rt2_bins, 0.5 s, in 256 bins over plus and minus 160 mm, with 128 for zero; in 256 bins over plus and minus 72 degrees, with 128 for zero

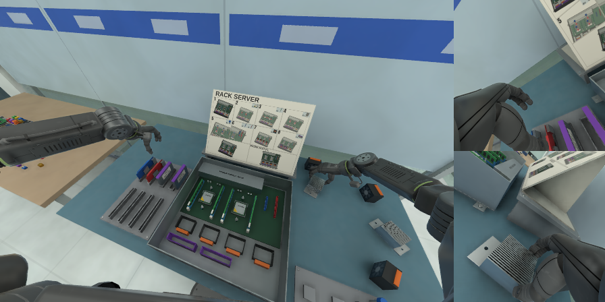R 565 -393 29, 0 0 -100, 58 82 0, 50, tips 12 10 104, 20 73 105, 5 73 105, -8 34 50, -18 34 45. L 546 330 217, 0 0 -100, -100 -1 0, 58, tips 13 -4 105, 20 -75 105, 6 -74 105, -8 -34 56, -18 -33 50. Base. Camera 134 6 636, 69 6 -72, 8 -100 0

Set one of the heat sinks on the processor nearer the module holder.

0 127 129 208 128 128 128 144 128 128 128 128 128 128 128 128 128 128 129 127 128 129 128 128 128 128 128 128 128 72 128 128 128 128 128 128 128 128 128 128 128 128 128 128 128 128 128 128
